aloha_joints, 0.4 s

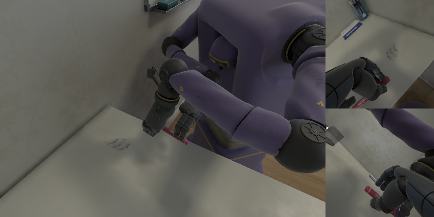R joints 70 -12 -92 92 -11 -68 70, 451 250 844, 50 32 -80, 59 56 59, 29, tips 17 18 106, 26 62 106, 7 62 106. L joints 89 47 -80 112 71 -90 103, 512 194 841, -30 -35 -89, -73 -52 45, 7, tips 17 -29 105, 26 -52 106, 7 -52 106. Torso joints 225. Camera 631 592 1295, -23 -70 -68, -96 28 4
[1.553, 0.818, -1.400, 1.955, 1.234, -1.575, 1.793, 0.09, 0.017, -0.029, 0.105, 0.026, -0.052, 0.106, 0.007, -0.052, 0.106, 1.218, -0.214, -1.598, 1.603, -0.184, -1.190, 1.229, 0.35, 0.017, 0.018, 0.106, 0.026, 0.062, 0.106, 0.007, 0.062, 0.106, 0.225]

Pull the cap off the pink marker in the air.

[1.554, 0.818, -1.400, 1.956, 1.234, -1.576, 1.793, 0.00, 0.021, -0.061, 0.088, 0.026, -0.029, 0.093, 0.007, -0.039, 0.100, 1.197, -0.220, -1.603, 1.547, -0.209, -1.138, 1.240, 0.35, 0.017, 0.018, 0.106, 0.026, 0.063, 0.106, 0.007, 0.063, 0.106, 0.225]
